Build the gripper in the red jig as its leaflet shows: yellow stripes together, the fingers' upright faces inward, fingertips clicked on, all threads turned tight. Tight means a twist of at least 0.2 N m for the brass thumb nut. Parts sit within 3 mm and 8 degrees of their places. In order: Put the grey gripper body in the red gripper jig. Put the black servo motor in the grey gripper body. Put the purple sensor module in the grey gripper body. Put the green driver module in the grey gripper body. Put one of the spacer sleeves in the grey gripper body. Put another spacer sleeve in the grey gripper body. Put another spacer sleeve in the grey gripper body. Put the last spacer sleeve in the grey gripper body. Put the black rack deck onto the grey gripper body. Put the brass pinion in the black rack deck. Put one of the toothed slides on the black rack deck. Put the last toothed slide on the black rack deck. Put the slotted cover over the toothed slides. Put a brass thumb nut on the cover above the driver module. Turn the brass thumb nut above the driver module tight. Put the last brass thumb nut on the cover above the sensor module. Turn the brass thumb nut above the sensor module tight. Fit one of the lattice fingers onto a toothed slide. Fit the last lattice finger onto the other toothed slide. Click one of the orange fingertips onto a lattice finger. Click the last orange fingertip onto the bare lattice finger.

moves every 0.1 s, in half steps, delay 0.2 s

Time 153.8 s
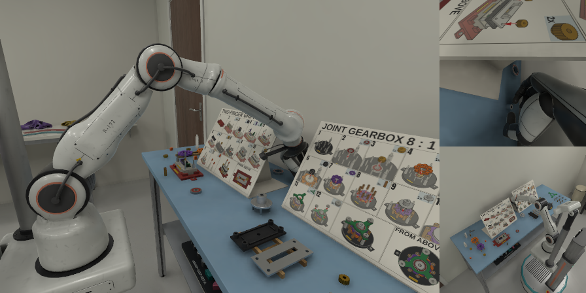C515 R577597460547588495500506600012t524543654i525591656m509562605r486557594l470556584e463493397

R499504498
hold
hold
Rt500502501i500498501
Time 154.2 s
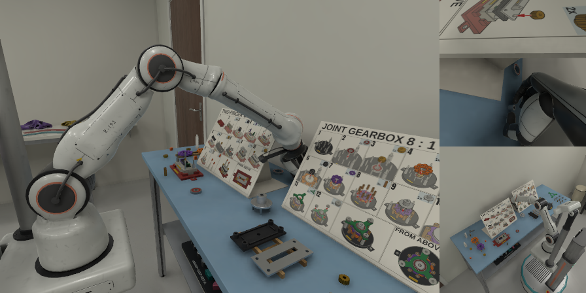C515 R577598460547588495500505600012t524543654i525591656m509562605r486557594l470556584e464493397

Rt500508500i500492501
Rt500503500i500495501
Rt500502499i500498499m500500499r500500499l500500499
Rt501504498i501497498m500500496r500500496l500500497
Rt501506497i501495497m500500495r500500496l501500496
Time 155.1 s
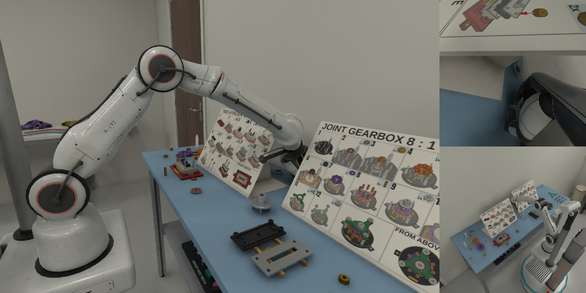C515 R577599460547588495500505600000t525552652i526583654m509562599r486557589l470556580e464493397

Rt500502500i500499500m500500496r500501496l500501497
Ri500498500m500500496r500501496l500501497
Rm500501497r499502498
R498496499m500501499
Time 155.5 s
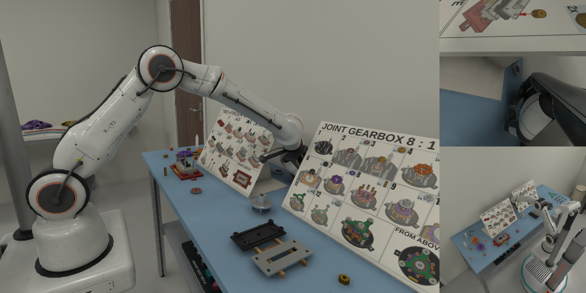C515 R577598460547588495500505600000t525552654i526583655m509562594r486558584l470558575e464493397

R496488493499496498500t500502500m500501501l500500501
R492476488499490496500r500500501
R491464484497486497500
R491460482495484497500
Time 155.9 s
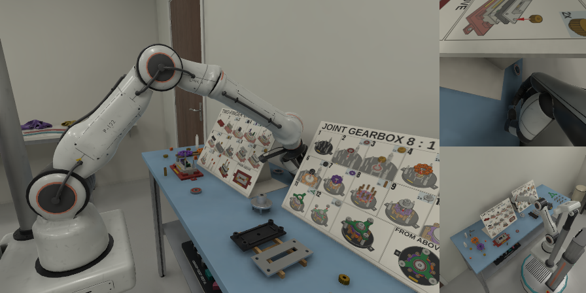C515 R577597459548588496498506600000t525552654i526582656m509563593r485560582l469558575e463493396

R493454483493484498500t500503499i500497499m500500499r500500499
R496454485492486500500t500504499i500496499m500500498r500501498l501501499
R503450489490492507500t501505498i501496498m500500497r500501497l501501498
R509446493487496514500i501495498m500501498r500501497
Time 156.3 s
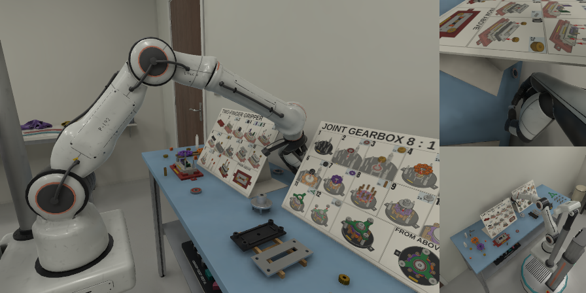C515 R576588456551586498486510599000t524552654i526582656m509563593r486559583l469558575e460490394

R511446501484500523500t501505497m500501498l500500498
R510446507483502528500
R502444508487504527500t501506498i501494498
R491438505493504525500r499501499
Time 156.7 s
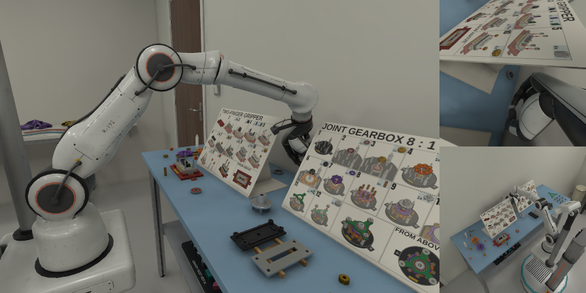C515 R577577455540591491481517597000t525553654i526582656m509564590r486560580l469559573e464493395

R482428503497504520500
R476424503499504513500
R471416502
R469416501501502502500
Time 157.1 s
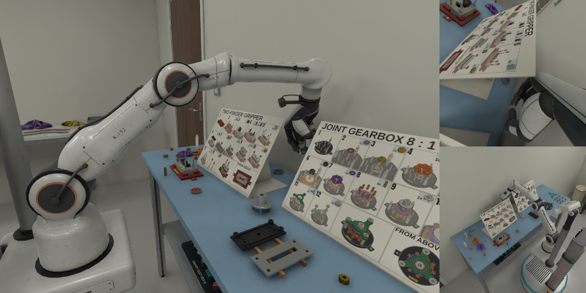C515 R574564456526596487481519596000t525553654i526582656m509564589r485561579l469559572e472502399

R471420502500504500500
R475430501499508498500
R476426503499518496500
R471418502496532495500
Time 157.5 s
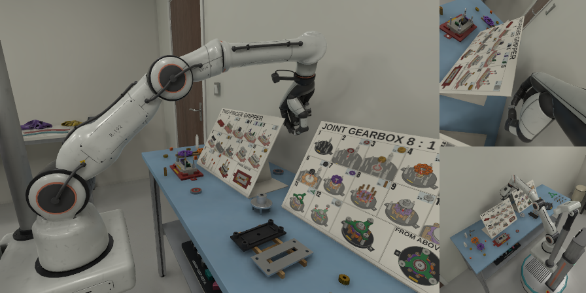C515 R569546456525596487483518597000t525553654i526582656m509564589r485561579l469559572e469498398

R465424502496544493500
R462438498495550491500
R452454491495556491500
R439470484497560490500
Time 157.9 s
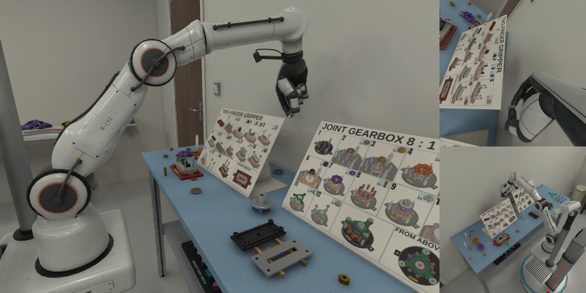C515 R562529456524594476515521597000t525553654i526582656m509564589r485561579l469559572e455487398

R427490479500558492500
R424506476500554494500
R424522474500552494500
R428532473500548494500
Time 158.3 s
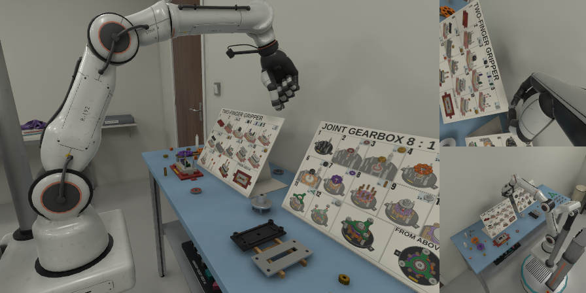C515 R549526452517593467552520583000t525553654i526582656m509564589r485561579l469559572e439478394

R426542473500550492500
R426550473498552492500
R426556475498552492500
R429562477496554493500
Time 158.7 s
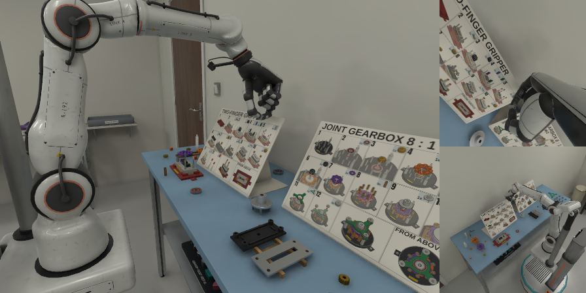C515 R533534446509593464580515558000t525553654i526582656m509564589r485561579l469559572e421472386

R433568477493556491500
R436572479493556491500
R441574482492554494500
R441580484491554496500
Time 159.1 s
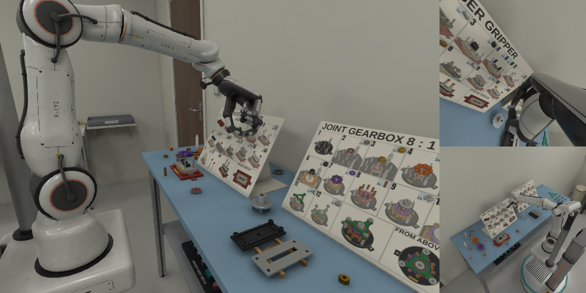C515 R518547441500592461597509521000t525553654i526582656m509564589r485561579l469559572e413471382

R444586485489554497500
R446590484489552497500
R450598485489550497500
R456604485489546499500
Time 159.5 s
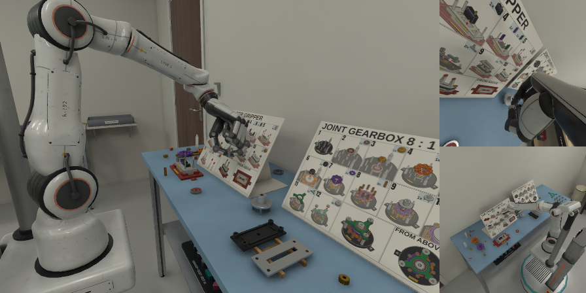C515 R505564438489591459598503480000t525553654i526582656m509564589r485561579l469559572e416471387

R466602489492534500500
R477592492494524502500
R488570493
R495546495499504502500
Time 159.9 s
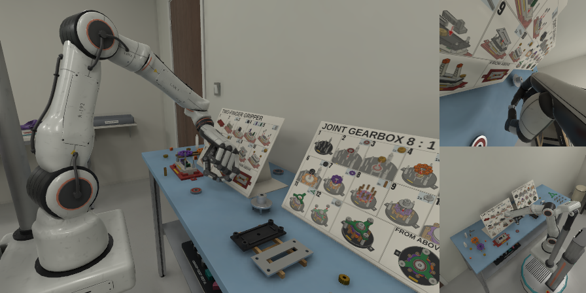C515 R496586435479589459588499452000t525553654i526582656m509564589r485561579l469559572e424475399

R498522499
hold
R499500498502500499500
hold
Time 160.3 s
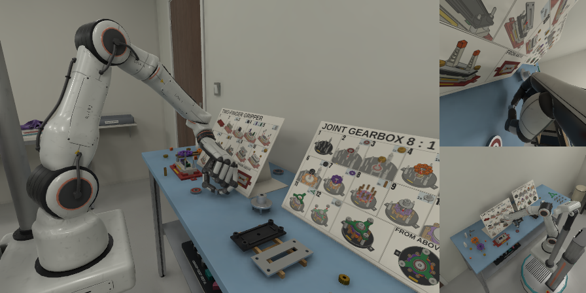C515 R495595435476588458586499449000t525553654i526582656m509564589r485561579l469559572e428478405

hold
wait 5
R499498498499500498500
R499500498499498496500
R499502498499498496500
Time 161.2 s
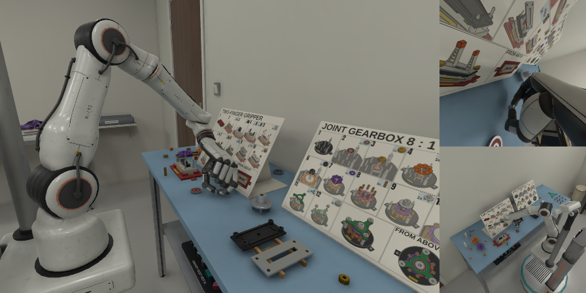C515 R495595435476588459586499449000t525553654i526582656m509564589r485561579l469559572e428478405

R499504498499496496500t501505498i501494496
R499506498498496494500
R498506499498498494500
R498508499
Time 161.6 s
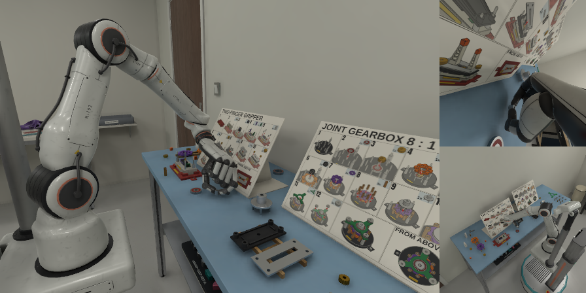C515 R495595435480588458587496450000t525553654i526581656m509564589r485561579l469559572e428478405

R499506498499498498500
R499504498
R499504498
R499504498
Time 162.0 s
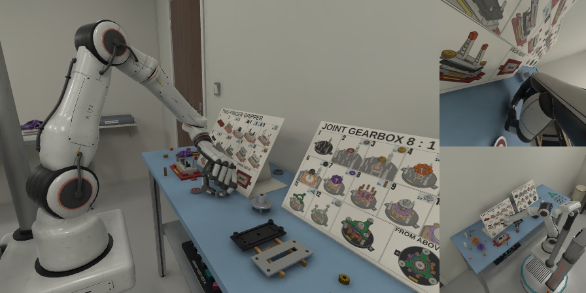C515 R495597435483588456587493452000t525552654i526581655m509564589r485561579l469559572e428478406

R499502498
R499504498
R499506498
R499498498
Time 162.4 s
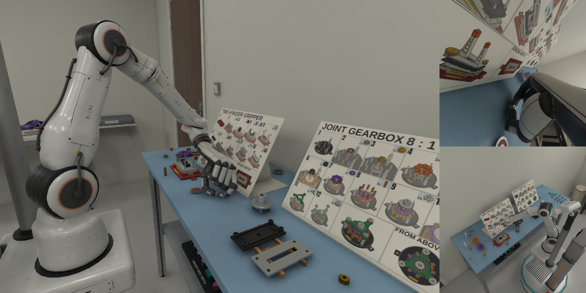C515 R495598435483588456587493452000t524553654i526581655m509564589r485561579l469559572e428478406

hold
hold
hold
hold
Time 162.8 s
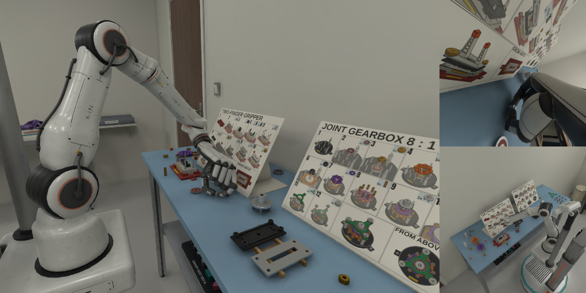C515 R495598435483588456587493452000t524552654i526581655m509564589r485561579l469559572e428478406

hold
Rt501504499i501496499
Rt500501500i500499500
Rt500499500i500501500
Rt500498500
Rt500498500i500501499
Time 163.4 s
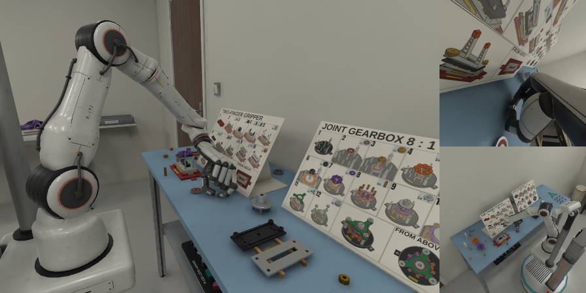C515 R495598435483588456587493452000t524552654i526582656m509564589r485561579l469559572e428478406

Rt501497500i500502499
Rt500493501i499506500m500499502r500499502l500499502
Rt501489501i499509501m500499508
Rt500488501i499507501m500497511r500497508l501498507
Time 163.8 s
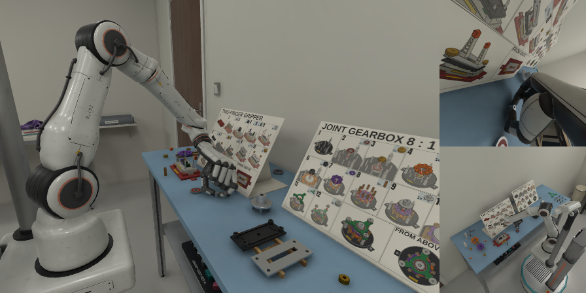C515 R495598435483588456587493452003t524550654i526584655m509564589r485561579l469559572e428478406

Rt501490502m500498510r500498506l501499505
Rt501493501m500500508r501496506l502497505
Rr501498505l502498504
Rt501497501l501498504
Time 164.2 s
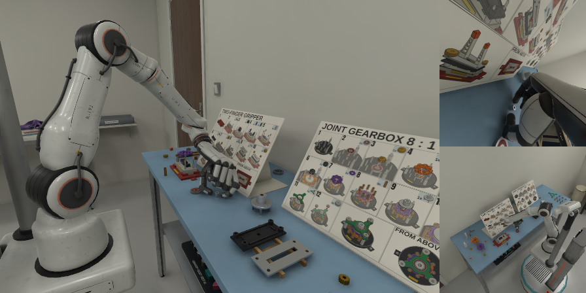C515 R495598435483588457587493452016t524539654i525592656m509561601r485558587l469557579e428478406

Rt501499502m500500501r500500503
Rr499501502l500501502
Rt501500502m500500501
Rt501501502r500501502l500501502
hold
Rt501501501
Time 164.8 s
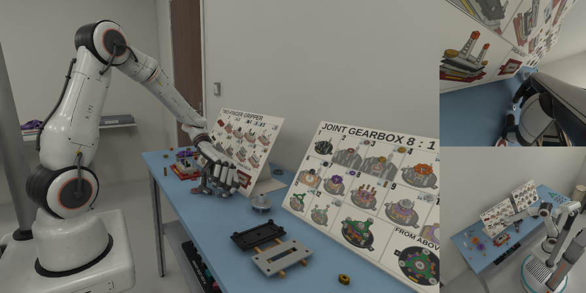C515 R495598435483589457587493452018t524538655i525593656m509562605r486557593l470555584e428478406

R501502496500502500500t501501501
R500494494505504496500t501502501
R498484494514508492500
R496476493527516484500t500501500
R495472491536520479500
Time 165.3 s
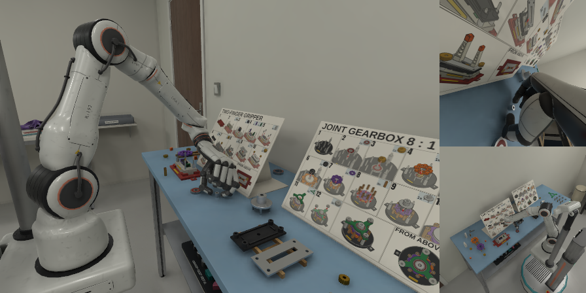C515 R495597435484590460586494450016t525540656i525593656m509562605r486557594l470555585e427477405

R495472489541524476500t499500499
R493476490542526471500
R493482490538522473500
R493488491533518476500
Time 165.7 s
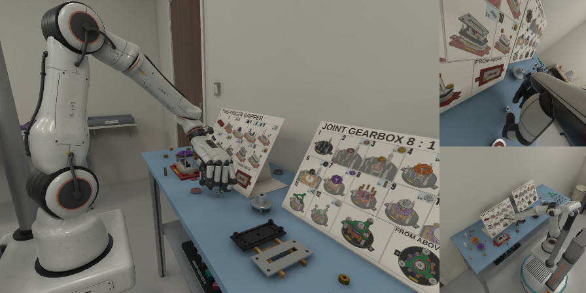C515 R495592435495599488576496435015t524541655i525593656m509562605r486557594l470555585e419473392

R496494493522514481500
R496498495513508488500
R498498499507504494500
R499498498
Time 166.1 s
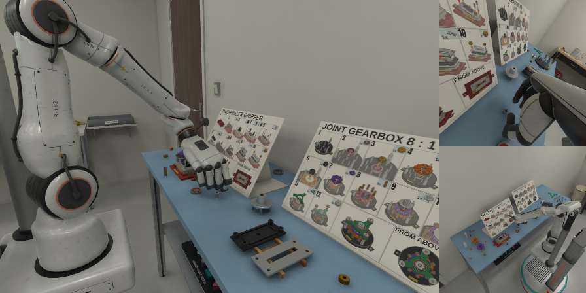C515 R494590435511599509567500426015t524541655i525593656m509562605r486557594l470555585e411470380

hold
R501500498500500500500
hold
hold
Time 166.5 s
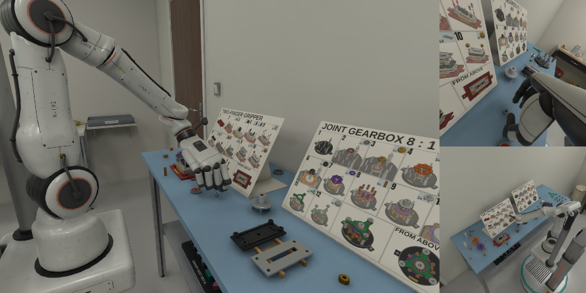C515 R494590435513599511566500425015t524540655i525593656m509562605r486557594l470555585e410470379

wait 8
R501502504
R502508508
R505526509
R509540508
R505540503
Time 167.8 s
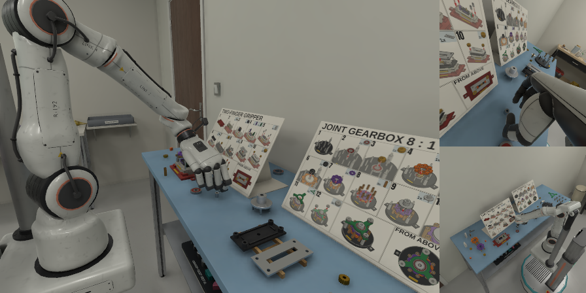C515 R495591436513599511566500425015t524540655i525593656m509562605r486557594l470555585e410470380

R502528499
R499514498
hold
hold
